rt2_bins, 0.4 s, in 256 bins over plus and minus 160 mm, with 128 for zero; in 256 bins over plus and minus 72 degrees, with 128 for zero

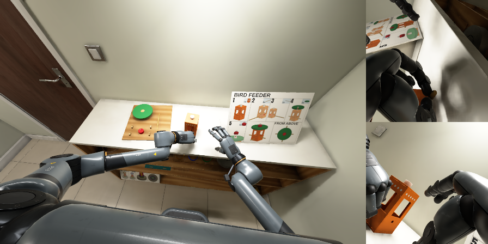R 494 -114 99, 66 44 -61, 50 35 79, 95, tips 17 -9 123, 29 102 125, 6 103 124, -18 103 121. L 533 21 22, 59 -9 -80, -6 99 -16, 0, tips 17 -35 108, 24 -52 109, 6 -45 64, -14 -43 57. Head 7 52. Camera 125 9 692, 62 8 -78, 12 -99 0

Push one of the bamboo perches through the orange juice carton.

0 128 128 128 128 128 128 0 128 128 128 128 128 128 128 128 128 128 128 128 129 128 128 128 128 128 255 127 129 128 128 127 129 128 128 128 128 128 128 128 128
